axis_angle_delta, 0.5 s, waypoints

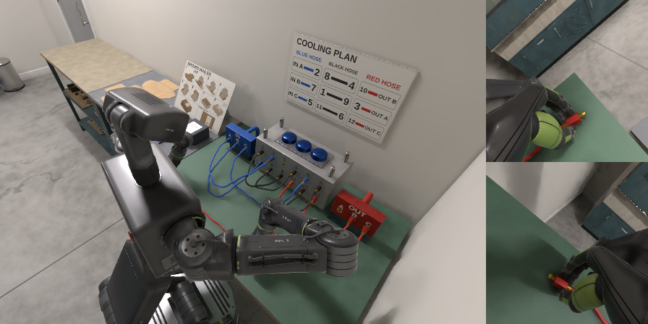R 260 -207 15, 8 -5 -100, -96 -29 -6, 10, tips 15 35 124, 24 61 125, 6 59 124, -10 40 63, -21 39 57. L 158 358 15, 5 8 -100, 100 6 5, 10, tips 15 -36 124, 24 -63 125, 6 -59 124, -10 -41 63, -21 -39 57. Base. Camera -49 -499 922, 43 57 -70, 81 -58 2

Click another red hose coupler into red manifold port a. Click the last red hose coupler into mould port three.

right position: 0.2 0.0 -0.3; rotation: -0.07 -0.96 0.28 0.3; gripper: 0.0; thumb: 0.4 2.8 -1.2; index: -0.2 -1.5 -0.5; middle: 0.0 -1.2 -0.5; ring: 0.0 0.0 -0.5; little: 0.0 0.1 -0.4
left position: 0.2 0.0 -0.3; rotation: -0.16 -0.99 -0.01 0.4; gripper: 0.0; thumb: 0.3 -2.7 -1.2; index: -0.2 1.6 -0.6; middle: 0.0 1.1 -0.5; ring: 0.0 0.0 -0.5; little: 0.0 -0.1 -0.3
base: 0.0 0.0 0.0
